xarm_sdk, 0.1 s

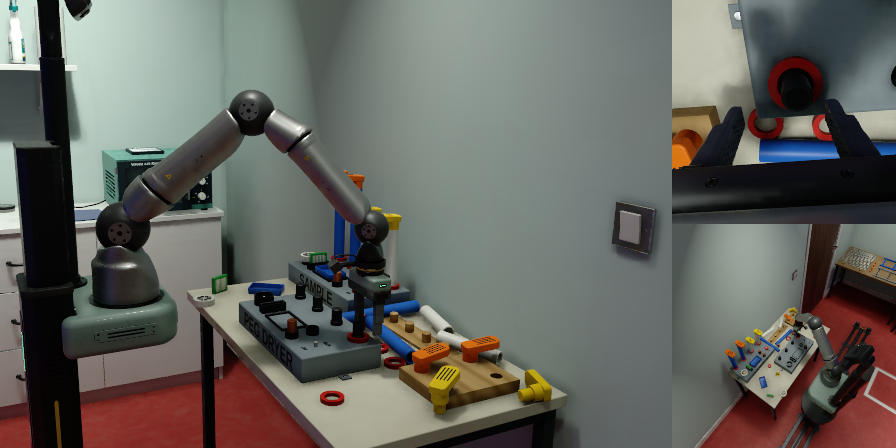R 516 -269 99, -1 0 -100, 0 100 0, 70. Base. Camera -244 -1531 662, 46 86 -22, 88 -47 2
arm.set_servo_cartesian([516.1, -268.6, 99.0, 179.9, -0.3, -180.0])
arm.set_gripper_position(542)
base.move(0.0, 0.0, 0.0)

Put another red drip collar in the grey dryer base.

arm.set_servo_cartesian([551.9, -291.1, 89.1, 179.9, -0.4, -180.0])
arm.set_gripper_position(546)
base.move(-0.1, 0.0, 0.0)
